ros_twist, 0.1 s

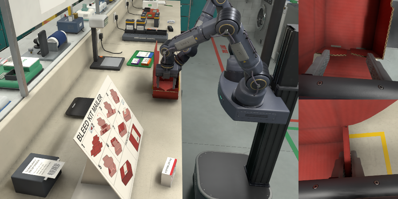R 504 -85 33, 61 -2 -79, -1 -100 2, 10. L 486 127 79, 1 -18 -98, -100 0 -1, 72. Base. Camera 471 1431 744, 7 -86 -50, -100 -9 3

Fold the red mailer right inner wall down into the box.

right_twist: {linear: {x: 0.003, y: 0.002, z: -0.026}, angular: {x: 0.00, y: 0.00, z: 0.00}}
right_gripper: {position: 0.008}
left_twist: {linear: {x: -0.002, y: -0.004, z: 0.002}, angular: {x: 0.00, y: 0.00, z: 0.00}}
left_gripper: {position: 0.073}
cmd_vel: {linear: {x: 0.000, y: 0.000}, angular: {z: 0.00}}
